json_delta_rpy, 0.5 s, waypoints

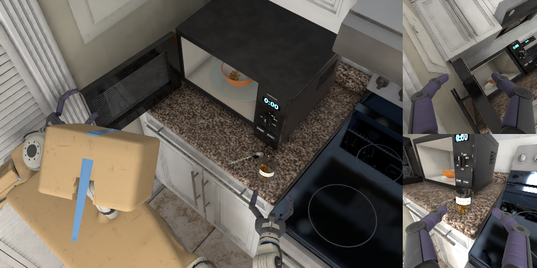R 444 -156 1000, 84 53 -15, 53 -85 -1, 88, tips 0 -53 146, 0 52 146. L 236 479 1165, 88 -27 39, -5 -87 -49, 84, tips 0 51 146, 0 -50 147. Camera -85 -377 2183, 39 39 -83, 66 -75 -4

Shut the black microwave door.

{"right": {"position": {"x": 0.2, "y": 0.0, "z": 0.0}, "rotation": {"roll": 0.1, "pitch": 0.0, "yaw": 0.0}, "thumb": {"thumb_x": 0.0, "thumb_y": -0.3, "thumb_z": 0.1}, "index": {"index_x": 0.0, "index_y": 0.3, "index_z": 0.0}}, "left": {"position": {"x": 38.8, "y": -3.1, "z": -0.6}, "rotation": {"roll": -0.1, "pitch": 0.1, "yaw": 0.3}, "thumb": {"thumb_x": 0.0, "thumb_y": -0.2, "thumb_z": -0.4}, "index": {"index_x": 0.0, "index_y": 0.3, "index_z": 0.0}}}
